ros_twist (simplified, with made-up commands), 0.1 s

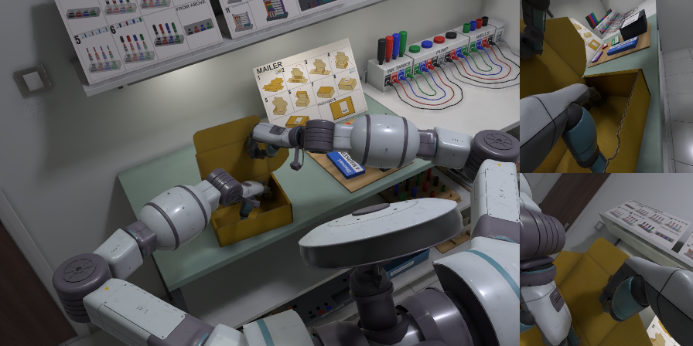R 844 31 1005, 47 28 -84, 62 57 54, 0, tips 20 53 151, 31 64 154, 6 62 154. L 783 75 810, 1 0 -100, -76 66 -1, 119, tips 19 27 143, 30 -148 142, 8 -144 143. Base. Camera -269 260 1879, 75 -16 -64, -29 -95 -11

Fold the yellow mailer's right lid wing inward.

right_twist: {linear: {x: 0.089, y: -0.005, z: 0.001}, angular: {x: 0.00, y: 0.00, z: 0.00}}
right_gripper: {position: 0.000}
right_thumb: {thumb_x: -0.005, thumb_y: -0.024, thumb_z: 0.006}
right_index: {index_x: 0.004, index_y: 0.011, index_z: 0.005}
right_middle: {middle_x: 0.000, middle_y: 0.000, middle_z: 0.000}
left_twist: {linear: {x: 0.000, y: 0.000, z: 0.000}, angular: {x: 0.00, y: 0.00, z: 0.00}}
left_gripper: {position: 0.119}
left_thumb: {thumb_x: 0.000, thumb_y: 0.000, thumb_z: 0.000}
left_index: {index_x: 0.000, index_y: 0.000, index_z: 0.000}
left_middle: {middle_x: 0.000, middle_y: 0.000, middle_z: 0.000}
cmd_vel: {linear: {x: 0.000, y: 0.000}, angular: {z: 0.00}}
